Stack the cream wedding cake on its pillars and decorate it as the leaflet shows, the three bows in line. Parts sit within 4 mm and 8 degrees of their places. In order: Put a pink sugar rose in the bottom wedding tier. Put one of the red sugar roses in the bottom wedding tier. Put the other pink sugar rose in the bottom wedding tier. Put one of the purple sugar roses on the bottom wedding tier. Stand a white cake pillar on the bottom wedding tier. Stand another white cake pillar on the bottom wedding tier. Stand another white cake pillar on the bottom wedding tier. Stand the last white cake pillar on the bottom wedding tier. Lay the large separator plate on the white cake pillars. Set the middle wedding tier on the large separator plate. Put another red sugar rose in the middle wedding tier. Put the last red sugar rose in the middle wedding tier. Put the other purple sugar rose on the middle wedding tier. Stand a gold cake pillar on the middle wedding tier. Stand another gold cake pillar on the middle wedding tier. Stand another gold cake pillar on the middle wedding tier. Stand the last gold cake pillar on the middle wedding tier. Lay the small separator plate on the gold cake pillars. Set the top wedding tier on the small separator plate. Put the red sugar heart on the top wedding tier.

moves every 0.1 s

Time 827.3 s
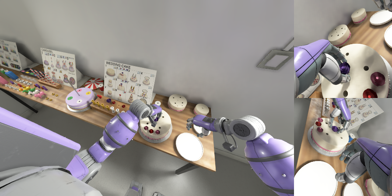C548 R564627300500600500436500577038t515521624i524573625m506573625r490540566e603588214 L516638325503600499433501425033t515478625i524430626m507430626r490458556e446609258 E520548

Lt500505500i500494500m500493500r500501505
Lr500501505
Lr500501506
Lr500501505
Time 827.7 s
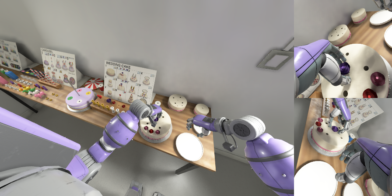C548 R564627300500600500436500577038t515521624i524573625m506573625r490540566e603588214 L516639325503600499433501425044t515483625i524424626m507424626r490459562e446609258 E520548

hold
L500498500r500500502
L500491500
L500482500
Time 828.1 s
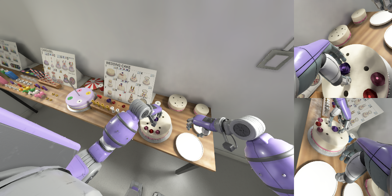C548 R564627300500600500436500577038t515521624i524573625m506573625r490540566e603588214 L516637325502600499433501425045t515483625i524424626m507423626r490460566e446609259 E520548

L499472500
L497465501500498500500
L491462502500497501500
L483462503500496501500
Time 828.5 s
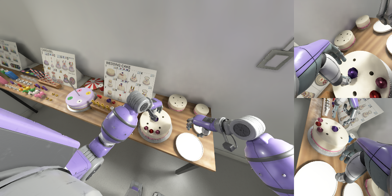C548 R564627300500600500436500577038t515521624i524573625m506573625r490540566e603588214 L514623325502600500435501424045t515483625i524424626m507423626r490460566e447608263 E520548

L470474505500495501500
L461488507500495501500
L456500508499496501500
L454509508499497501500e471496486
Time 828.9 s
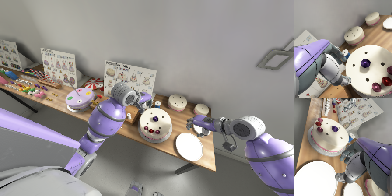C548 R564627300500600500436500577038t515521624i524573625m506573625r490540566e603588214 L498616328501600500441500419045t515483625i524424626m507423626r490460566e438606264 E520548

L455514508500497501500e472496482
L456517508501497501500e472495480
L461522507500496501500
L467524506500496501500
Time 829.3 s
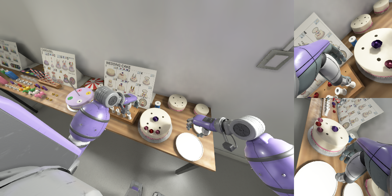C548 R564627300500600500436500577038t515521624i524573625m506573625r490540566e604588214 L479623331500600500445500417045t515483625i524424626m507423626r490460566e427604256 E520548

L478522504501496501500
L491517502
L497510500500498500500
hold
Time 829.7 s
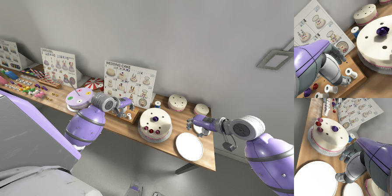C548 R564627300500600500436500577038t515521624i524573625m506573625r490540566e603588214 L473631332500600500448500414045t515483625i524424626m507423626r490460566e425604251 E520548

L500500500
hold
L501502500t500497500i500504500m500504500
L501509501500501500500t500494500i500506500m500506500
L500517501i500506500m500506500
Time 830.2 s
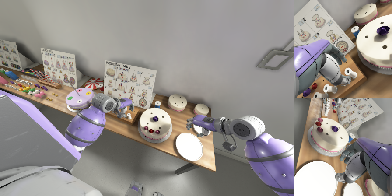C548 R564627300500600500436500577038t515521624i524573625m506573625r490540566e603588214 L473633333500600500448500414039t515481625i524427626m507427626r490460566e425604250 E520548

L500520500500501500500t500499500i500501500m500502500
L500519499t501495499i500503499m500503499r500500499
L500511500t500498500i500501500m500501500r500500501
L500503500
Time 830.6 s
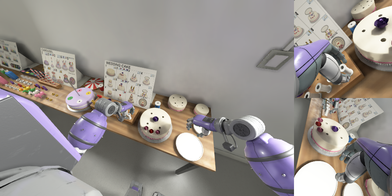C548 R564627300500600500436500577038t515521624i524573625m506573625r490540566e603588214 L473640333500600500447500415030t515476624i524431625m506431625r490460566e425604249 E520548

Lm500499500r500500501
hold
L500500500t500497500i500504500m500504500
Lt500494500i500506500m500505500
Li500506500m500505500
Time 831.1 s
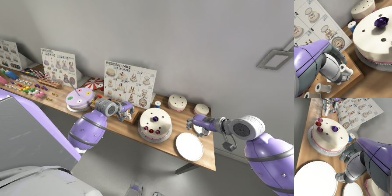C548 R564627300500600500436500577038t515521624i524573625m506573625r490540566e603588214 L473640333500600500447500415025t515474625i524434626m506433626r490460567e425604248 E520548

Lt500495500i500506500m500506500
Lt500495500i500506500m500505500
Lt500495500i500506500m500506500
Lt500500499i500501500m500506500
